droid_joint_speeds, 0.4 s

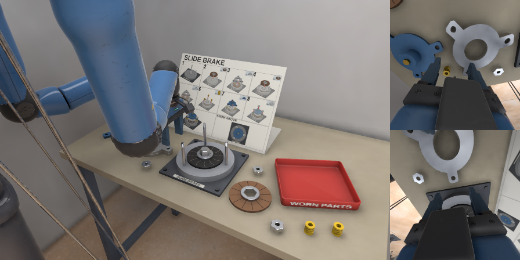R joints -33 8 91 0 -99 -64, 418 8 80, 0 0 -100, 99 13 0, 67. L joints -9 -6 104 0 -98 -14, 393 167 62, 0 0 -100, -38 -92 1, 67. Torso joints 830. Base. Camera -140 -574 586, 65 56 -52, 63 -77 -4

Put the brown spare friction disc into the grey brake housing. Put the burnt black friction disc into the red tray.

[0.59, -0.19, 0.32, 0.00, -0.12, -0.60, 0.29, 0.38, 0.64, -0.75, 0.00, 0.11, -0.38, 0.29, 0.000, 0.000, 0.000, 0.000]
